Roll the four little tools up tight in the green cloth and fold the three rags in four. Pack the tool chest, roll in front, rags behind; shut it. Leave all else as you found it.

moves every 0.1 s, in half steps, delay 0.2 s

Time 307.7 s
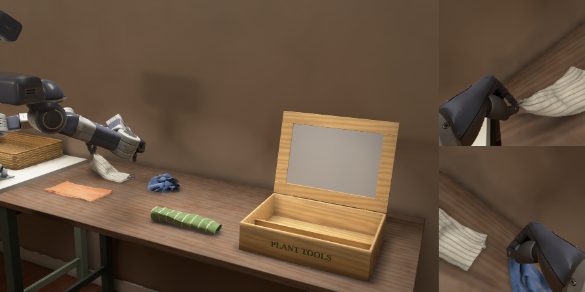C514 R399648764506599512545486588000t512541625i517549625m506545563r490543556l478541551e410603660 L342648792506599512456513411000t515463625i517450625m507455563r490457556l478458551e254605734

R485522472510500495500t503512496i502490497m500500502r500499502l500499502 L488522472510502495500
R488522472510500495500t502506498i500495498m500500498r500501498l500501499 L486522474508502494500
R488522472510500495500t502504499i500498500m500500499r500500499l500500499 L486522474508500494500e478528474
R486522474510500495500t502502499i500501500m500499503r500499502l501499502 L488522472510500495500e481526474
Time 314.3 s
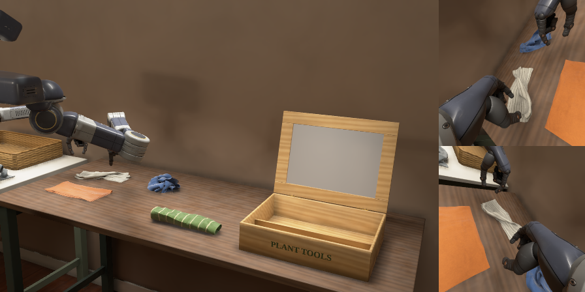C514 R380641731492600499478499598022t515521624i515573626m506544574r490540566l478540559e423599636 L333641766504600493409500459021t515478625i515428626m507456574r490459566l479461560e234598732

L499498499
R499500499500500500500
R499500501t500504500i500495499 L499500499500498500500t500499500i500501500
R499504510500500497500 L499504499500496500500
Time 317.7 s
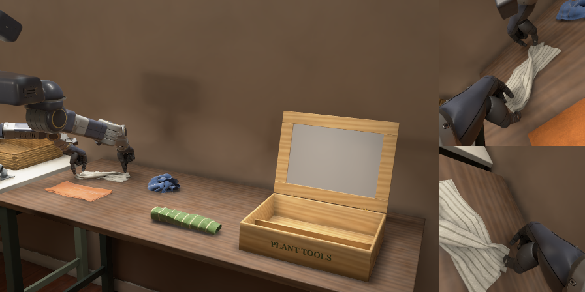C514 R383666785514599501489500599016t515525624i515569625m506543575r490540566l478540559e388598682 L332664767500600499447500415020t515478625i515429626m507456574r490459566l479461560e240611727

R498496496
L501498499
R500496494
R500498494
hold
R498500496 L500502497
R500504497 L500506497
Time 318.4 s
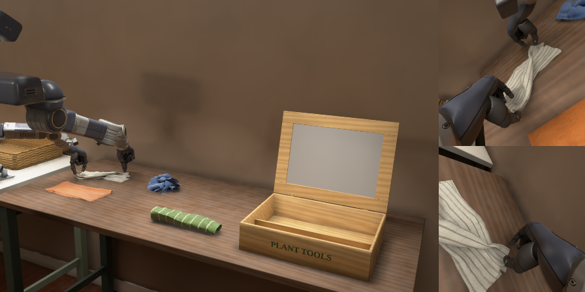C514 R383666784514599502489500599016t515525624i515569625m506543575r490540566l478540559e389598682 L332664767500600499447500415020t515478625i515429626m507456574r490459566l479461560e240611728

R500508497 L501510499
R500510494 L501512499
R498512496 L501516499
R500514497 L501518499
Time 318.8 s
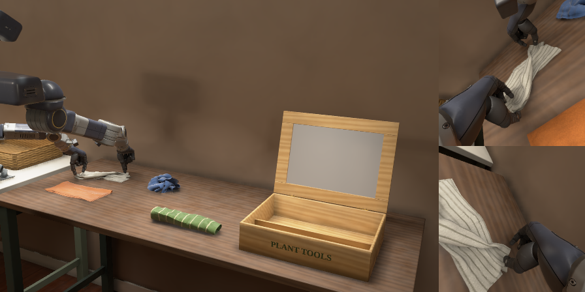C514 R383667784514599501489500599016t515525624i515569625m506543575r490540566l478540559e388598682 L332666767500600499447500415020t515478625i515429626m507456574r490459566l479461560e241611727

R498512496 L503518500
R500512494 L500516500
R500508494i500499500 L500512500
R498506496 L501506499
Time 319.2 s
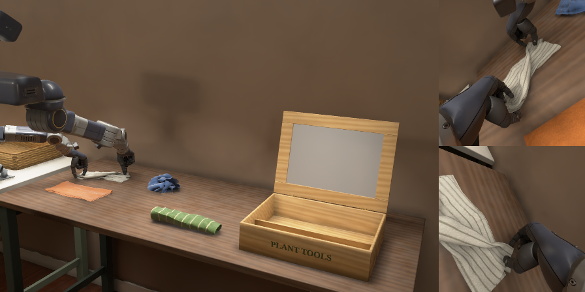C514 R383671784514599501489500599016t515525624i515569625m506543575r490540566l478540559e386600682 L333670767500600499447500415020t515478625i515429626m507456574r490459566l479461560e242613726

L501502499
hold
Rt501500501
Rt502500501
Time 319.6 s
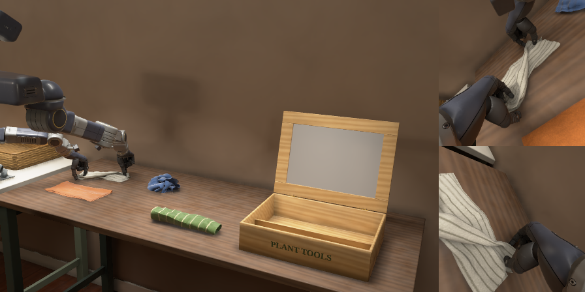C514 R383672784514599502489500599016t514525624i515568625m506543575r490540566l478540559e385600683 L333672768500600499447500415020t515478625i515429626m507456574r490459566l479461560e242614726

Rt502501501i500498500 Lt500498500i500503500
R501502493t501506500i500495500 Lt500495500i500506500
R501502490t501506500i500495500 Lt500495500i500506500
R501502490t501507500i501494500 Lt500495500i500507500
R501502490t501506500i501494500 Lt500495500i501507500
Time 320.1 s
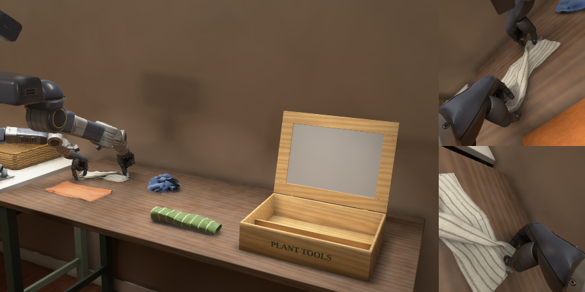C514 R383672784514599501489500599012t514528625i515565626m506543575r490540566l478540559e385600683 L333672768500600500447500415015t515475625i515433626m507456574r490459566l479461560e242614726

R501502490t501506500i501494500 Lt500495500i501507500
R502502489t501507500i500494500 Lt500495500i501507500
R502502489t501507500i500494500 Lt500495500i501507500
R501502490t501507499i501494499e507496498 Lt500495500i501507500
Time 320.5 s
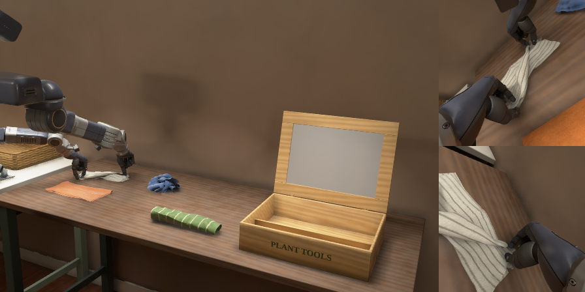C514 R383672783514599501489500599003t514534625i516559626m506543575r490540566l478540559e387601681 L333672768500600500447500415005t515469625i516441626m507456575r490459566l479461560e242614726

R501504490t501508499i501493499 L500500497t500494500i501507499
R501502490t501508499i501493498 Lt500494500i501507498
R501502490i500497499 Lt500493499i501506498
Rt502512496i502488496m500500499r500500499 Lt499492499
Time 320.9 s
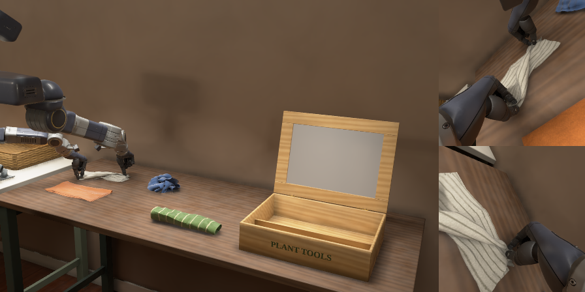C514 R383672782514599502489500599000t514539625i516555627m506543575r490540566l478540559e389600680 L333672768500600500447500415000t516464625i517448626m507456575r490459566l479461560e242614726

Rt503523490i504476490m500500497r500500497l501500498 Li500504499
Rt505532483i507466482 Lt501483494i502516494m500500498r500500498l500500498
Rm500500497r500500497l501500497 Lt503472487i505528487m500500497r500500497
Rm500500497r500500497 Lt504466483i507534482m500500497l501500497
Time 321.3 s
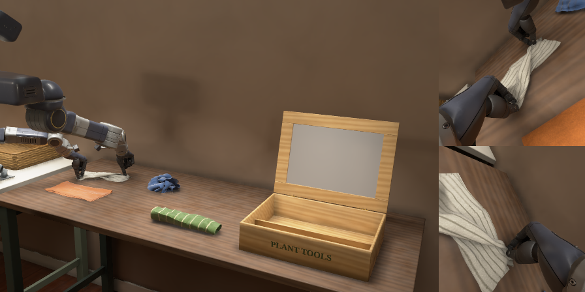C514 R383672781514599502489500599000t513541625i517553626m506544573r490540564l479540558e390600680 L333672768500600500447500415000t515461626i516446626m507456574r490459566l479461560e242614726

Rt509520490i503484490m500500497r500500497l500500498 Lm500500497r500500497
Ri503486492m500500497r500500497l500500498 Lm500500497r500500497l501500498
Rm500500497r500500497l500500498 Lm500500497l500500498
Rm500500497l500501498 Lm500500497r500500497l500500498
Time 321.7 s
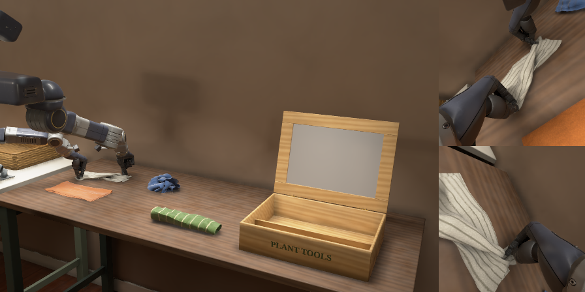C514 R383672781514599501489500599000t509553620i519538620m506545570r490540561l479540555e390600680 L333672768500600499447500415000t515462625i517448626m507456571r490460562l479461556e242614726

Ri503485490m500500497r500501497l500501498 Lm500500497l500500498
R501494496500502500500m500500497l500501498 L501492501m500500497r500499497l500499498
R505488494501504501500m500500497l500501498 L503484503500498500500m500500497l500499498
R510480493500508503500m500500497r499501499 L506476505501496501500m500500497r499499498l500499498e509486511
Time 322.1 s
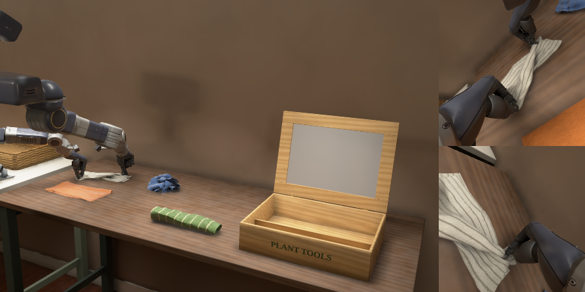C514 R383672781514599501489500599000t509553620i519538620m506546568r490541558l479541553e390600680 L333672768500600499447500415000t515462625i517448626m507456567r490460559l479460554e242614726

R511474491500510503500l500501499 L507468507503494500500r499499498e510482515
R512470490500512503500m500500498r499502499 L509462508500494500500m500499498l500499499
R512468490500512506500m500499498 L509460511500492500500r500499499l500499499
R514466491500514506500 L510458515500492500500r500498499
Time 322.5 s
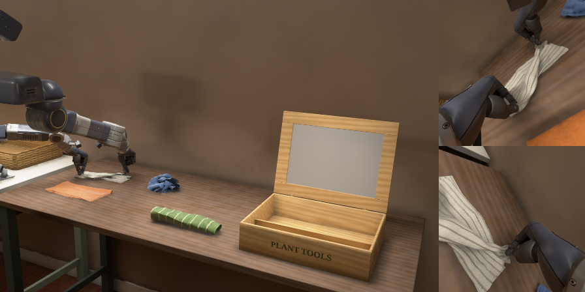C514 R385668780512599501496500600000t509553620i519537620m506546565r490542556l478542551e393599678 L334666770500600500450500413000t515462625i517449626m507456563r490458557l478459552e243611728

R512466490500514503500 L510458515500494500500
R514466488500512503500m500499498 L510460518501496499500
R514466488499512504500t509518491i503487492 L512462519
R515466490502514504500t508510497i502494496m500501497r500501498l500501498 L512464519503500500500
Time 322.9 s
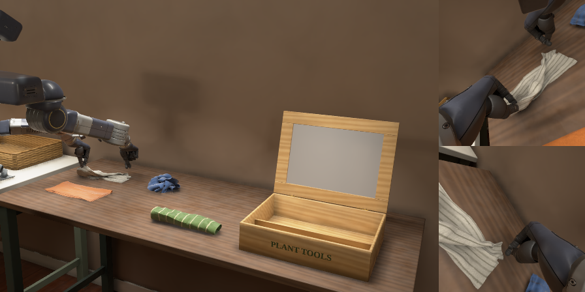C514 R388661778509600500506500600000t509553620i519537620m506546564r490543556l478542551e398596676 L336658773500600500455500411000t515462625i517449626m507455562r490457556l478458551e246608731

R514468491502514504500t506502501i500502499 L511464521504500498500e515474517
R514468491503512503500t506494504i500510502r500501498 L511464524
R511466491503512503500t505495504i500509503m501498500r500500501l501499501 L511464524503500497500
R514466488503514503500m501497503r500499503l501498503 L512466522
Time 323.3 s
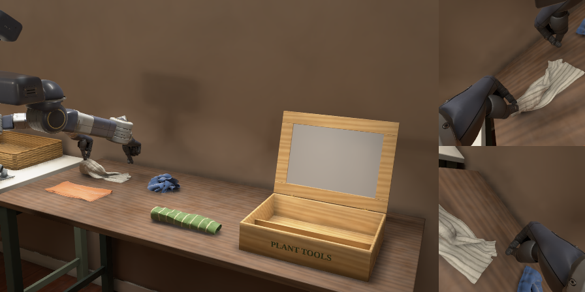C514 R391654777506600500516499599000t508551621i519540620m506547562r490544554l478543549e402594674 L339650778501600502455502411000t515462625i517449626m507455562r490457556l478458551e249603734

R512466490504514504500t505496502i501506503m500497504r500498505l501498504e515482492 L513468524503500500500
R514466491503512503500m500498504l501499504 L514468526504500498500
R514466491503512503500t504498501m500498504r500499503l501499503 L514470526504500498500
R512468490503512503500 L514470529
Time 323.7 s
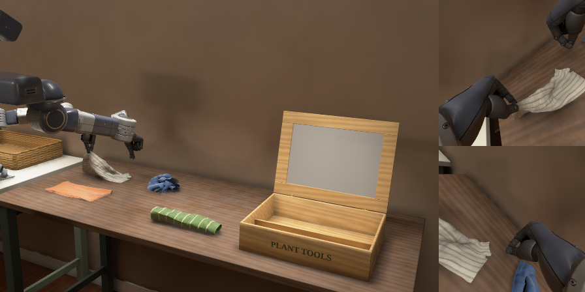C514 R394648775504600502525497597000t508548623i519543620m507546564r490542557l478541552e406591672 L342644783502600503455504411000t515462625i517449626m507455562r490457556l478458551e252599736

R512466493503512503500i501506502 L515472531504500498500
R511464494504514501500t502497501m500499503 L515476531
R511466494506514500500 L515478531
R507468496504512498500t502496501i502506503 L514480529503500497500e526482508
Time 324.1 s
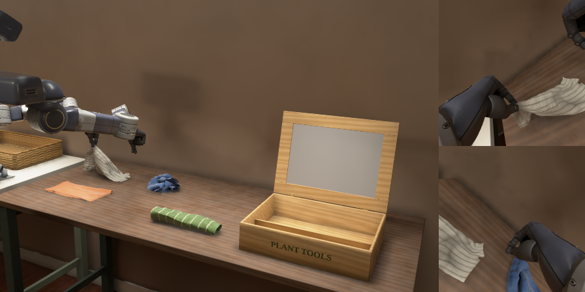C514 R397640774502600505535495594000t509549623i520543620m506545565r490541560l479540554e408588670 L345637791503600506455507411000t515462625i517449626m507455562r490457556l478458551e256595738

R507470498504510498500 L514482526e526482508
R504476498503508500500 L511486521e521488504
R503484497500508500500t501497501 L507488512503500500500e517492502
R501490499 L502492507
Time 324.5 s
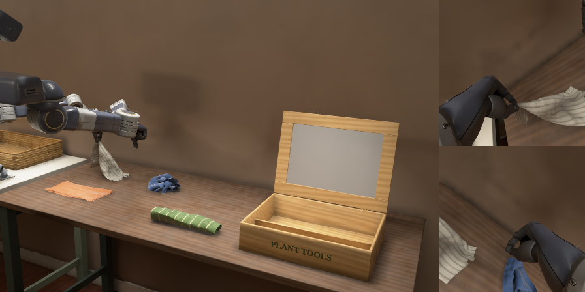C514 R399633774503600508543491590000t510548623i521546621m506544567r490541560l479540554e410586670 L349633798504600507455508411000t515462625i517449626m507455562r490457556l478458551e261592740

hold
R500498497501500499500
hold
L500500497
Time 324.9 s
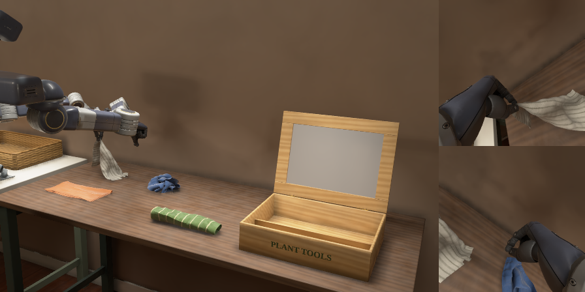C514 R399632774504600507545492589000t510548623i522546622m506544567r490541560l479540554e409585670 L350632799504600508455509411000t515462625i517449626m507455562r490457556l478458551e263591740

hold
hold
hold
R497500497
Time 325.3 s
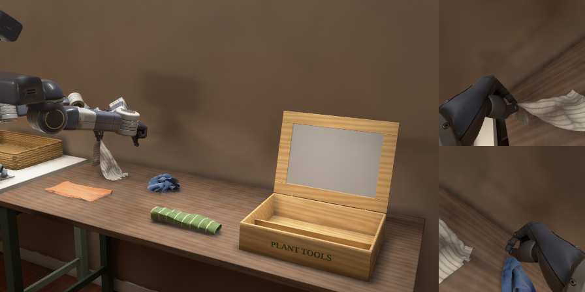C514 R400632774504600508545491589000t510547623i522547622m506544567r490541560l479540554e410585670 L350632799504600508455509411000t515462625i517449626m507455562r490457556l478458551e263591740

hold
hold
R499498499
hold
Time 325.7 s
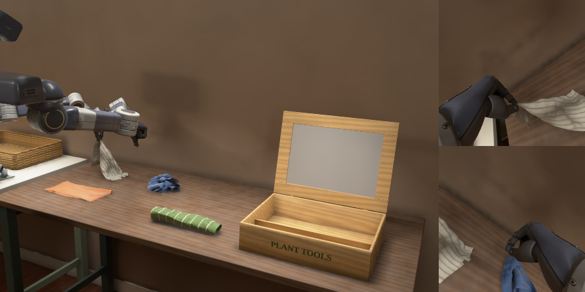C514 R399632774504600508545491589000t509547623i522547622m506544567r490541560l479540554e409585670 L350632799504600508455509411000t515462625i517449626m507455562r490457556l478458551e263591740

hold
hold
hold
hold
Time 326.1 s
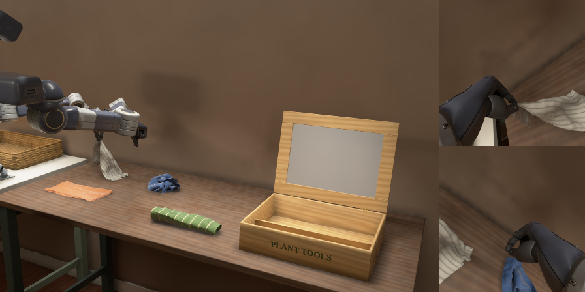C514 R399632774504600508545491589000t509547623i522547622m506544567r490541560l479540554e409585670 L350632799504600508455509411000t515462625i517449626m507455562r490457556l478458551e263591740

hold
Rt500498501i500504502
Rt498490503i501509503m500500504
Rt500475504i502528505m499502527r500500502l500500501
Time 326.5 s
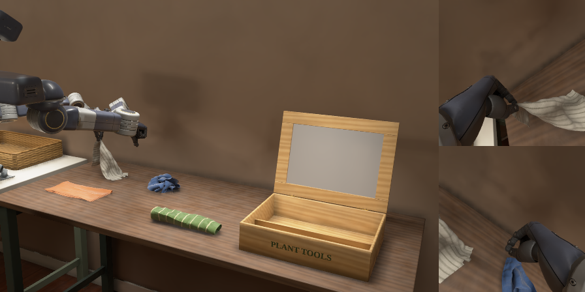C514 R399632774504600508545491589000t509547623i522547622m506544567r490541560l479540554e409585670 L350632799504600508455509411000t515462625i517449626m507455562r490457556l478458551e263591740

Rt501462500i505546502m499531552l500500502
Rt502458497i503539500m500558550r500501503
Rt504469497i502530496m501552529r500500502l500500502
Rt504479497i499515497m501530506r500500502
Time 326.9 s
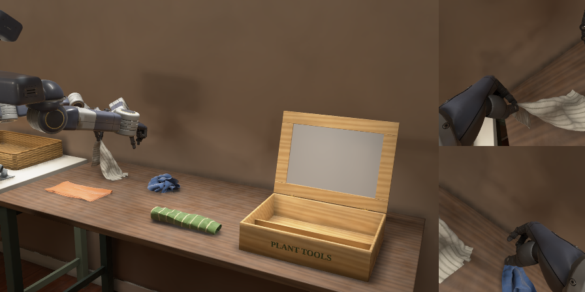C514 R399632774504600508545491589039t510517627i526585628m505557610r490541562l478540556e409585670 L350632799504600508455509411000t515462625i517449626m507455562r490457556l478458551e263591740

Rt503489498i499508498m501514500r500500502l500500502
Rt501494498r500500502
Ri499500500r500499501
Rt501498500r500499501l501499501
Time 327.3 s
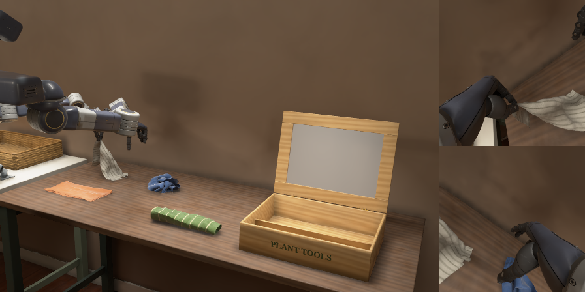C514 R399632774504600508545491589096t514490623i525606624m506603626r490542564l478540558e409585670 L350632799504600508455509411000t515462625i517449626m507455562r490457556l478458551e263591740

Rt501499500
Rr500499501
Ri499500500
R496498496t501500500 L496498496 B501499500
R490498496 L489498495 B503497500
R484500493 L484498493 B505495499
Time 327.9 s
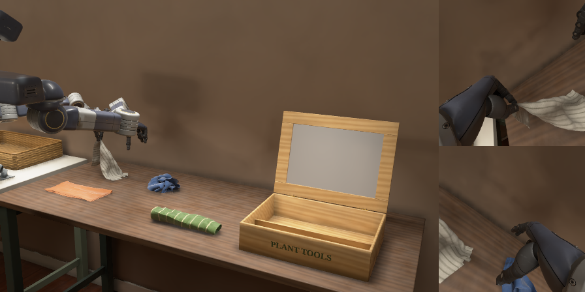C514 R399632774504600508545491589096t514488623i524606624m507606626r490540566l479539559e409585670 L350632799504600508455509411000t515462625i517449626m507455562r490457556l478458551e263591740

R480500492 L481500494 B507493499
R478500491 L477500492 B508492499
R474500492 L473498491 B509490499
R470498491500498500500e496496504 L470496488500498500500 B510490499
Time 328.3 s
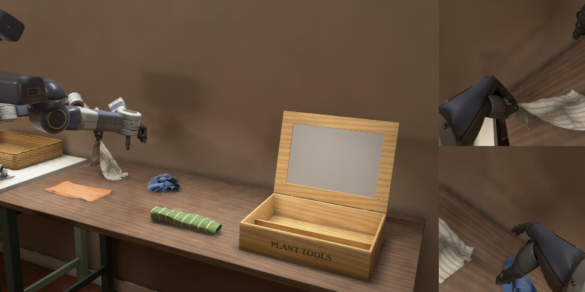C514 R399632774504600508545491589096t515488623i524606624m507606626r490540566l479539559e412585671 L349632799504600508455509411000t515462625i517449626m507455562r490457556l478458551e263592740

R470498488e497496503 L470498488 B510490499
R471498490e495498506 L471500490 B510490499
R473498491 L473500491 B509490499
R477498492 L477498492 B507492499
